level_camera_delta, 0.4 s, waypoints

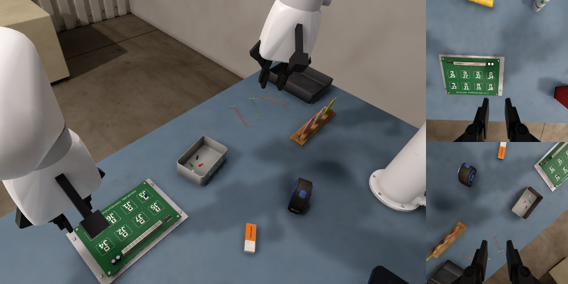R 162 328 519, -7 100 -6, -100 -8 -3, 30. L -183 409 220, 1 100 -1, -66 0 -75, 25. Camera 572, 7 72 69, 100 -9 0

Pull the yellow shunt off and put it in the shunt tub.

R519551567488570501482 L488581538501504501487
